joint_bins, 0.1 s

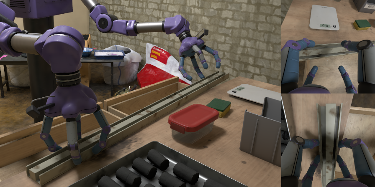R joints 33 48 53 74 -108 -105, 583 -738 873, 11 -4 -99, -39 92 -8, 73, tips 0 -47 177, 45 8 177, 6 46 177, -44 -5 176. L joints 41 -12 57 38 -70 128, 850 12 903, 56 -46 -69, 10 -79 60, 122, tips 0 71 179, 70 0 179, 0 -70 179, -70 0 179. Camera 903 -1337 1297, -24 90 -37, 96 27 4

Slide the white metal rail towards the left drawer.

129 129 125 128 129 125 76 128 123 131 133 134 133 134 132 132 124 122 133 129 128 127 128 129 128 160 128 128 128 128 128 128 128 128 128 128 128 128
